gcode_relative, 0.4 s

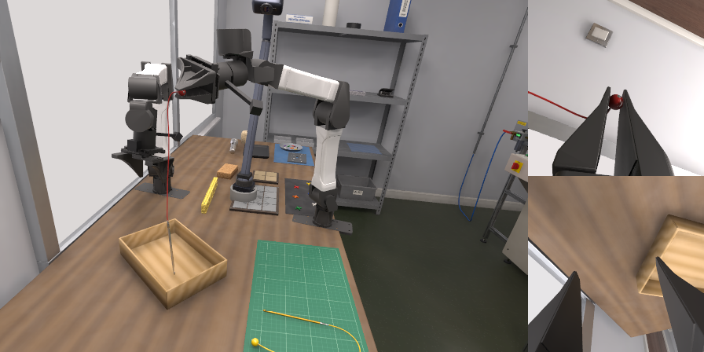R 258 -204 151, 16 -2 -99, 6 100 -1, 75. L 458 1 432, 89 -44 -11, 18 13 97, 12. Camera 963 272 511, -90 -19 -38, -24 97 9

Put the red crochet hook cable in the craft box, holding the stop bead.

T2 G91 G1 X-40.7 Y-22.4 Z-64.0 A5.2 B12.3 C1.8 S9.6
